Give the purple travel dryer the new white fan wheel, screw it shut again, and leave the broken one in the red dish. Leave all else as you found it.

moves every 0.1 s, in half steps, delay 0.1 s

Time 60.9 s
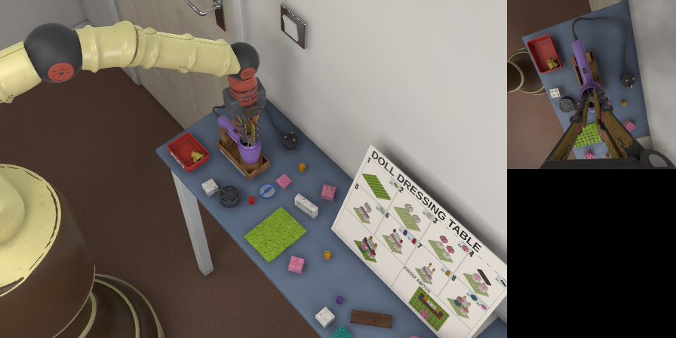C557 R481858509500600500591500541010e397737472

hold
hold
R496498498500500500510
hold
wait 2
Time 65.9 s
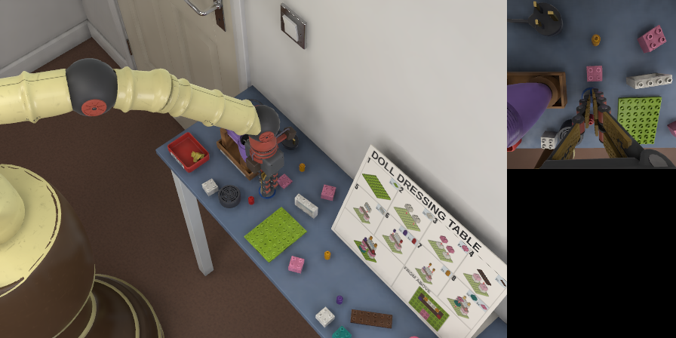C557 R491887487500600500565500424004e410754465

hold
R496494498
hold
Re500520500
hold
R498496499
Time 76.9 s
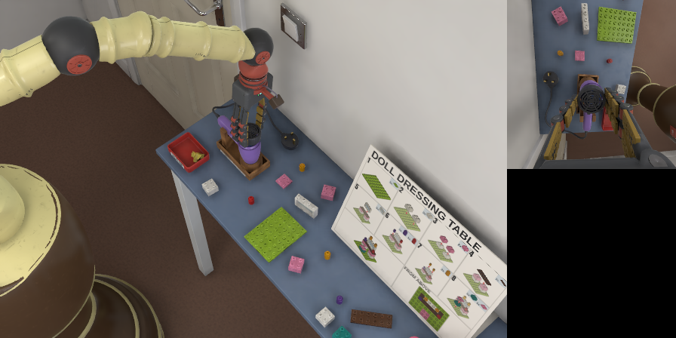C557 R482856509490599490433486427056e404739477

R493500497504470502500
R493498495506462502500
R493498495508454501500
R493500495510450498500
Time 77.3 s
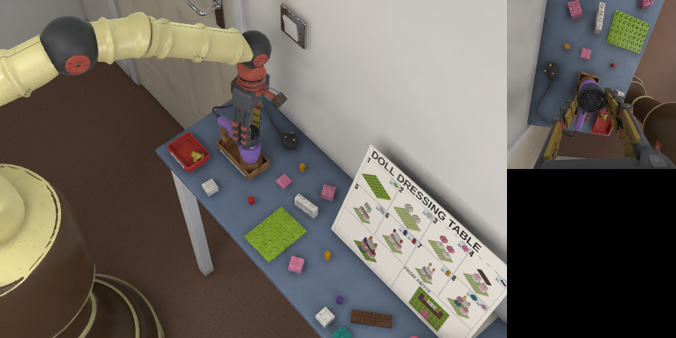C557 R481857509491599491455488411056e403737476

R493500495511448494500
R494498498512448492500
R496498498511452494500
R498500499509458495500
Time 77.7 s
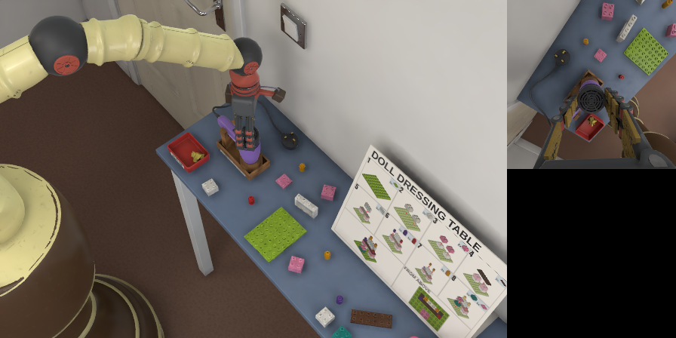C557 R481857508499600498491498400056e399734473

R500500500505464498500
R497500501501472498500
R497496501500484500500
Re498516499
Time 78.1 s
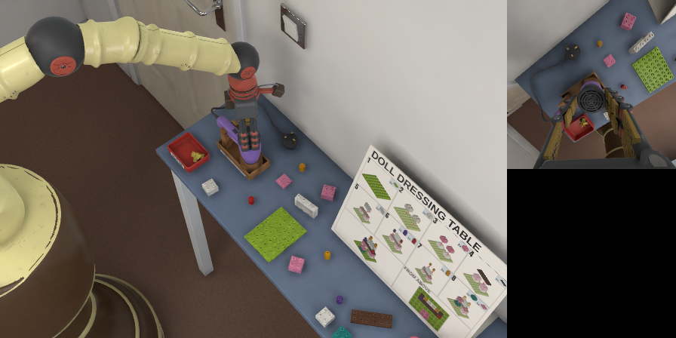C557 R481858508500600500510500400056e399734472

hold
hold
R494496498500540500500
R494496498501586498500
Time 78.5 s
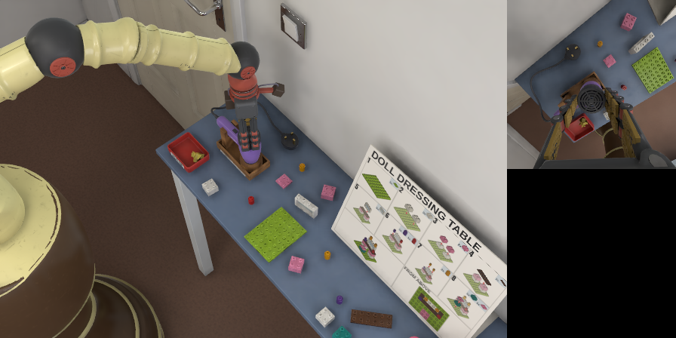C557 R481858508500600500499500400056e398734472

R498496499501608498500
R497496501500610500500
R499496502500610500500
R497496501500610500500
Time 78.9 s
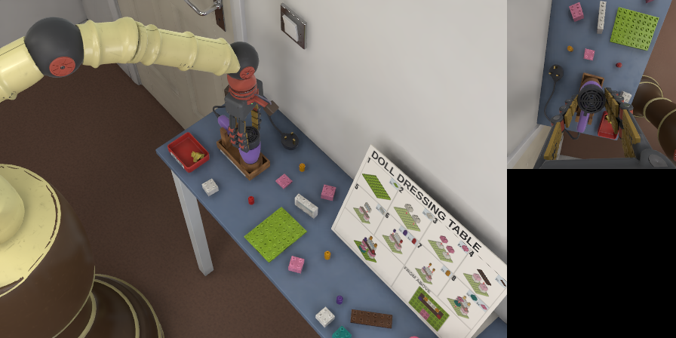C557 R481858508500600499427499431056e399734472

R498498499501610498500
R498498499501610498500
R496498498501610498500
R498498499501610498500
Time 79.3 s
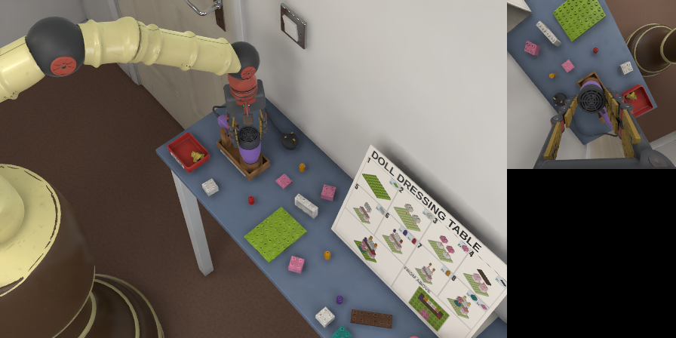C557 R481858508499600500400499495056e399734473

R498498499501610498500
R498498499501610498500
R496498498501610498500
R496498498501610498500
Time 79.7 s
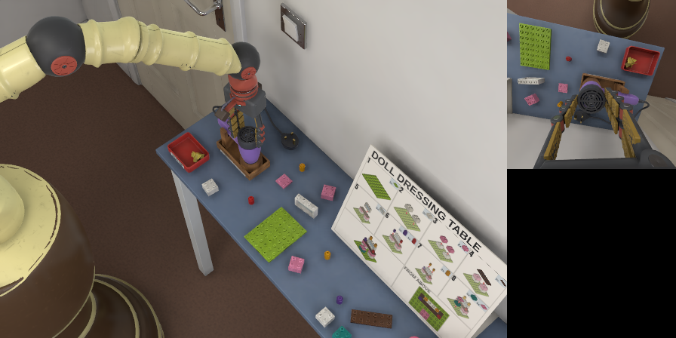C557 R481858508499600500435499576056e399734472

R498498499499610497500
R498498499498612499500
R498498499499612497500
R496498498499610497500
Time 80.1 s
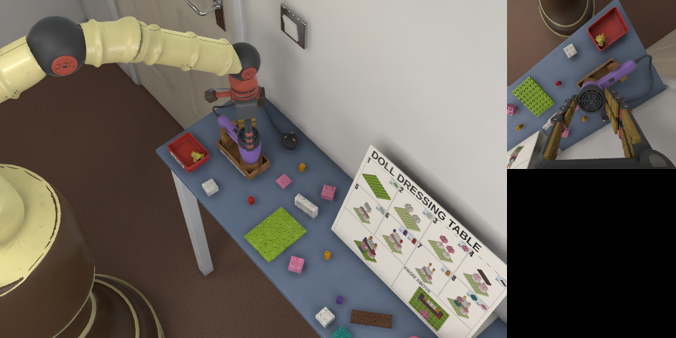C557 R481858508499600500512500599056e400733473

R496498498499610497500
R496498500499610497500
R496498500498610499500
R496498500500610500500
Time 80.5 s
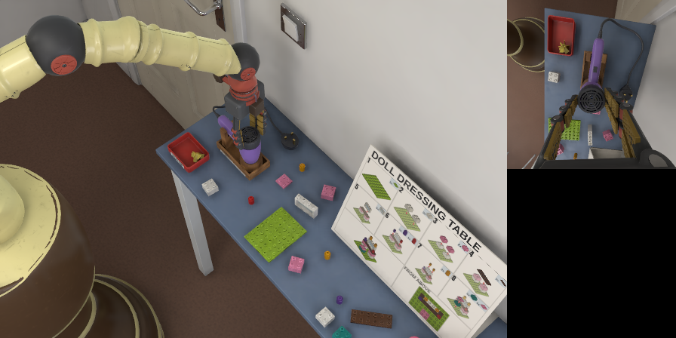C557 R481858508499600500580500560056e400733473

R498498499501610498500
R498498499501610498500
R498498499500610500500
R497498501500610500500
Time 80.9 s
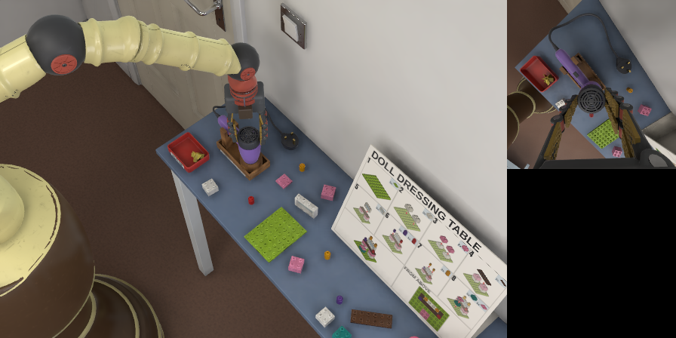C557 R481858508500600500599501483056e400733473

R496498500501610498500
R496498500501604498512
R496498498501566498500
R498498499500524500500
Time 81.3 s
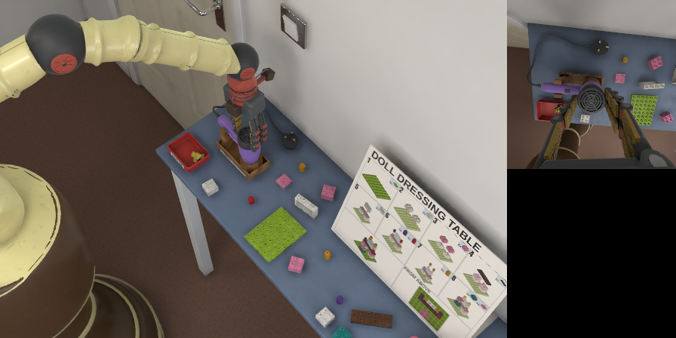C557 R481859508500600500565500424058e400732473

R497498501500504500500
hold
hold
hold
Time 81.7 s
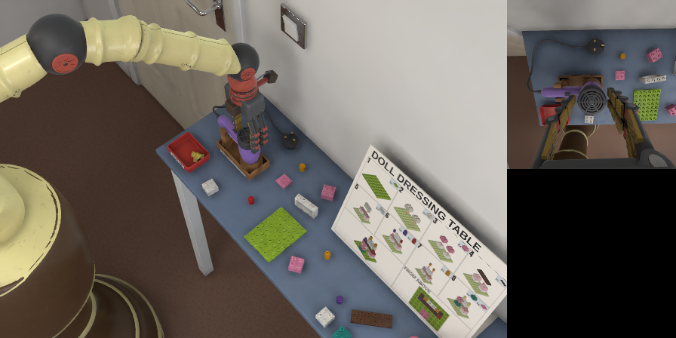C557 R481859508500600500564500423068e400733473

hold
hold
R498496499500454500500
R498494499500410500500
R498494499500392500500
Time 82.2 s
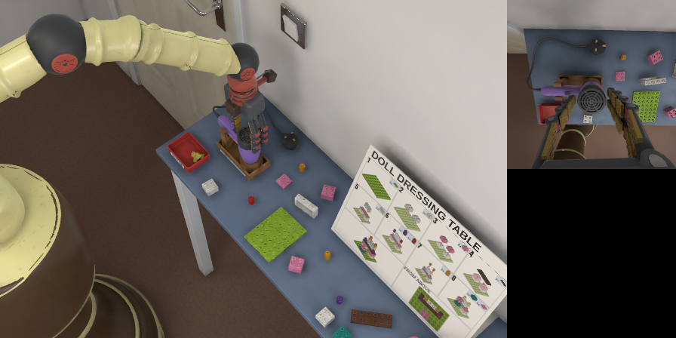C557 R481859508500600500579500439068e400732473

R496496498500392500500
R496498498500392500500
R496496498500392500500
R498496499499392502500
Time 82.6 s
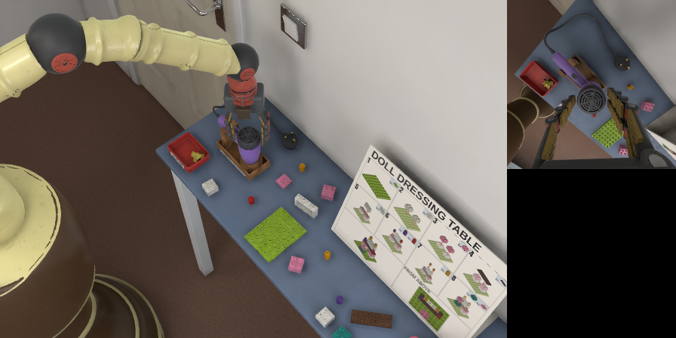C557 R481859508500600500599500514068e400732473

R498496499499390502500
R498496499500390500500
R496496498500392500500
R496496500500392500500
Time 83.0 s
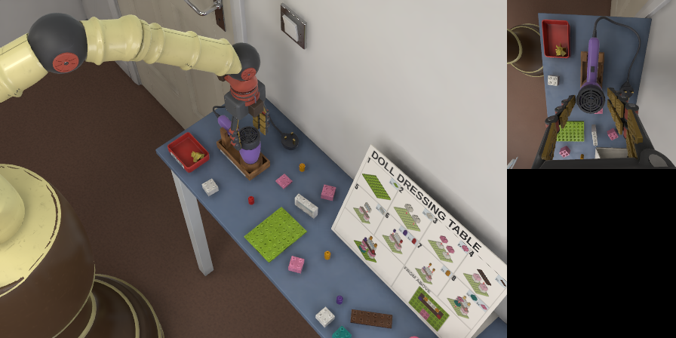C557 R481859508500600500558500582068e400732473

R496496500500392500500
R498496499498392499500
R498496499498392499500
R498496499500392500500
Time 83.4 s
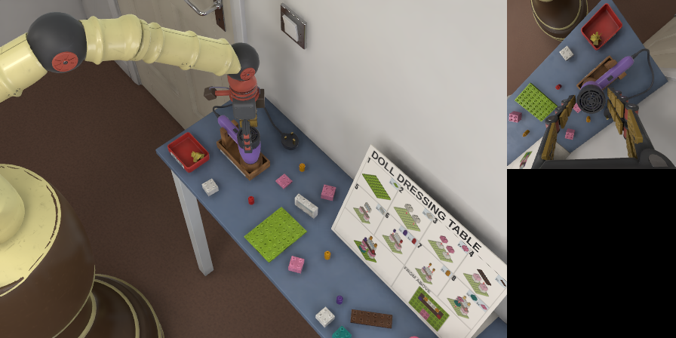C557 R481858508500600500482500598068e400731473

R496496498499390502500
R496496498499390502500
R497496501500398500500
R498496499500436500500
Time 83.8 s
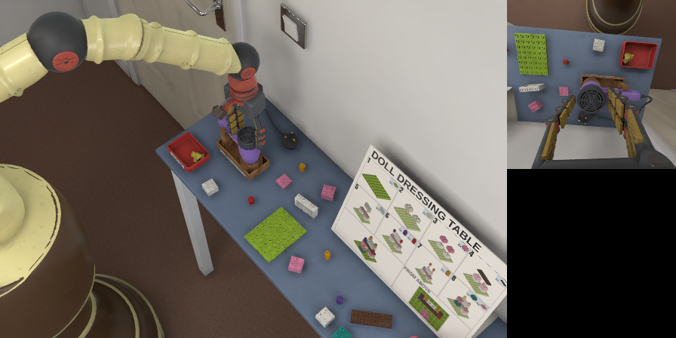C557 R481858508499600500417499555068e401731473

Re485538494
Re485538494
R498496499501502498460
R498496499501500498460
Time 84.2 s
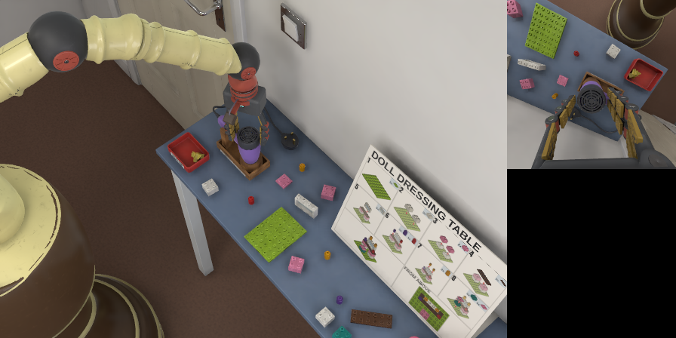C557 R481858508499600500408500539068e401731473

R496496498500500500460
hold
R497496501500500500460
R497496501500500500460
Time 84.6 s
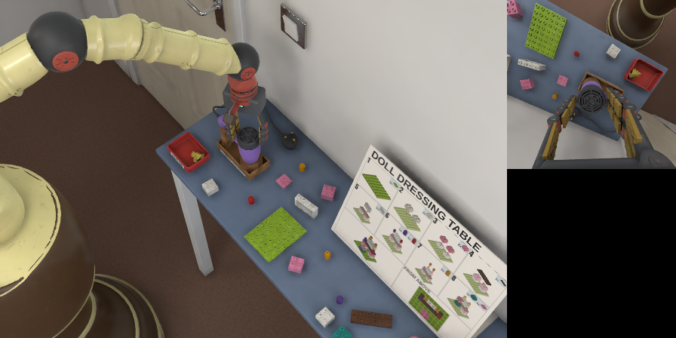C557 R481858508500600500408500539057e401731473

R498496499500500500490
R496496498501500498490
R496496498501500498490e487540495
Re489540495
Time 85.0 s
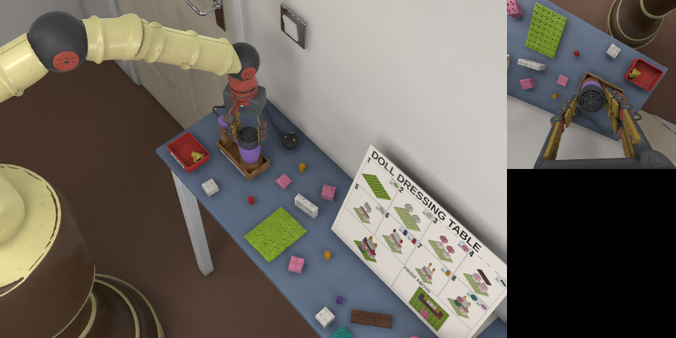C557 R481858508500600500408500538056e400731473

R498496499500508500500
R498496499500544500500
R498496499500586500500
R498496499500606500500
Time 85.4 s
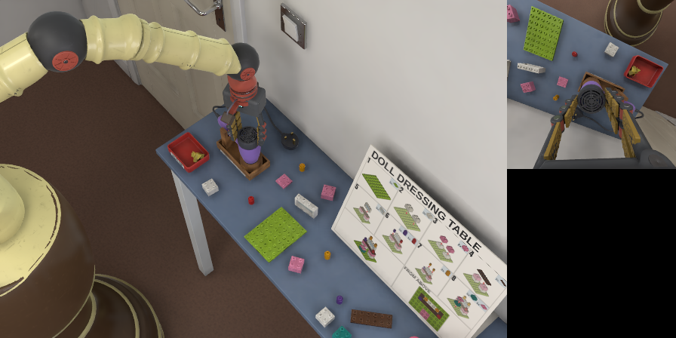C557 R481858508500600500418500558056e401731473

R496496500500608500500
R496496500501608498500
R496496498501608498500
R498496499500608500500
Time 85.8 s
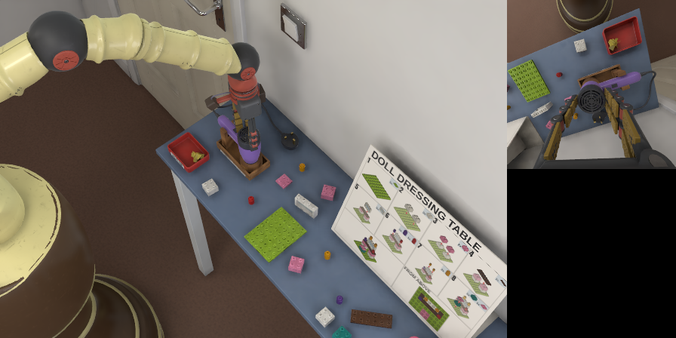C557 R481859508500600500484500599056e401731473

R498496499500610500500
R497496501501610498500
R496496498501608498500
R496496498501608498500
